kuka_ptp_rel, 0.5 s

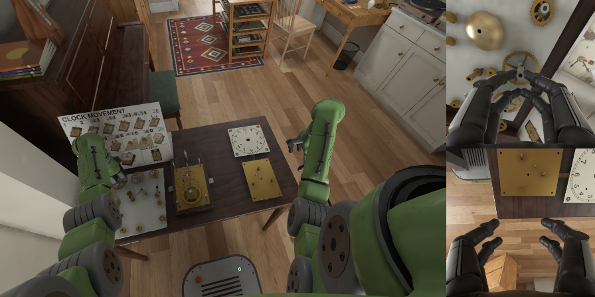R joints 30 -14 63 65 64 -152 34, 432 -398 208, 0 0 -100, 100 0 0, 69, tips 18 -43 147, 18 42 147, -18 42 147, -18 -42 146. L joints 17 26 21 39 33 -104 -144, 583 353 65, 0 0 -100, 93 36 0, 7, tips 18 11 147, 18 -12 147, -18 -4 146, -18 6 146. Torso joints 806. Base. Camera 104 -15 862, 55 -12 -82, -21 -98 0

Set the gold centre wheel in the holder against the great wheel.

R: GRIP(69.8)
L: PTP_REL {A1 -0.76, A2 -5.67, A3 9.29, A4 4.11, A5 5.45, A6 -10.91, A7 6.24}
L: GRIP(0.0)
L: SET_thumb({thumb_x 0.0, thumb_y -0.6, thumb_z -1.0})
L: SET_index({index_x 0.0, index_y 1.0, index_z -1.0})
L: SET_middle({middle_x 0.0, middle_y 1.9, middle_z -0.8})
L: SET_ring({ring_x 0.0, ring_y -1.4, ring_z -0.9})
